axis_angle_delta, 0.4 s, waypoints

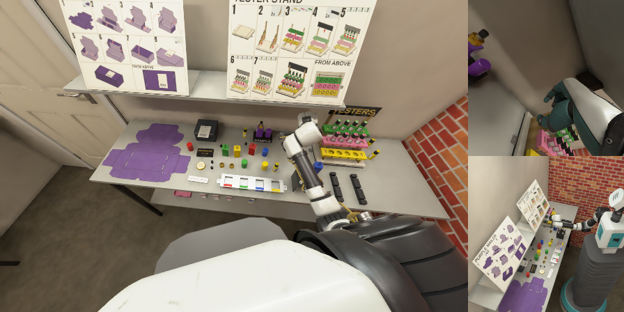R 499 -474 176, 21 -50 -84, 90 -23 36, 18, tips 15 24 124, 15 70 126, 6 44 74, -10 40 66, -22 39 60. Base. Head -14 55. Camera 61 -23 711, 55 -14 -82, -24 -97 0

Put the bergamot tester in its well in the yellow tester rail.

position: 7.2 15.4 -1.1; rotation: -0.13 0.14 0.98 25.2; gripper: 1.8; thumb: 0.0 0.0 0.0; index: 0.0 0.0 0.0; middle: 0.0 0.0 0.0; little: 0.0 0.0 0.0
base: 0.0 0.0 0.0
